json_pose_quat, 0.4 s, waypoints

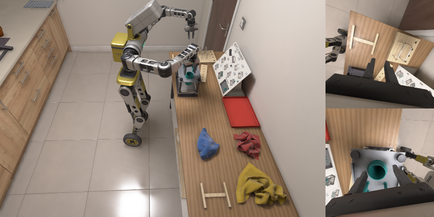R 487 -96 225, 0 -1 -100, -89 -46 0, 72. L 463 386 244, 11 3 -99, 95 28 11, 26. Base. Camera 443 -1363 1238, -8 65 -76, 99 15 3
{"right": {"position": [0.487, -0.096, 0.225], "rotation": [0.003, 0.855, -0.519, 0.001], "gripper": 0.072}, "left": {"position": [0.463, 0.386, 0.244], "rotation": [0.036, 0.599, 0.799, 0.045], "gripper": 0.026}, "base": [0.000, 0.000, 0.000]}

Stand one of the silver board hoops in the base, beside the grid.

{"right": {"position": [0.450, -0.247, 0.260], "rotation": [0.003, 0.944, -0.330, 0.002]}, "left": {"position": [0.565, 0.422, 0.155], "rotation": [0.129, 0.610, 0.766, 0.159]}}
